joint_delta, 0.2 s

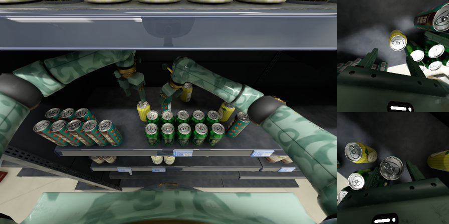R joints 68 15 -68 85 89 -95 -138, 518 10 129, 26 31 -91, 76 -65 0, 71. L joints 83 31 -77 91 126 -122 71, 475 151 176, 0 0 -100, -50 -87 0, 79. Torso joints 692. Base. Head 0 50. Camera 89 0 526, 64 0 -77, 0 -100 0

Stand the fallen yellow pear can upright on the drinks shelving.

R540519506521562451535500 L501497499497500500501500 B500500500 E499500
